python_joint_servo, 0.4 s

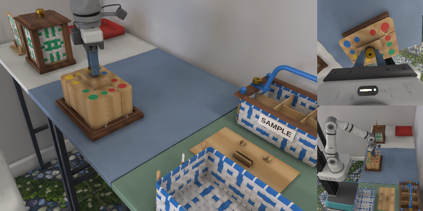R joints -19 10 119 0 51 -147, 453 134 151, 0 0 -100, -25 -97 0, 31. Torso joints 421. Base. Camera 164 -538 517, 50 65 -57, 80 -60 2
arm.servo_j([-0.328, 0.171, 2.085, -0.001, 0.886, -2.564])
arm.gripper.move(0.031)
torso.move(0.421)
base.move(0.000, 0.000, 0.000)

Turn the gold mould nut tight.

arm.servo_j([-0.327, 0.172, 2.085, 0.000, 0.886, -1.574])
arm.gripper.move(0.025)
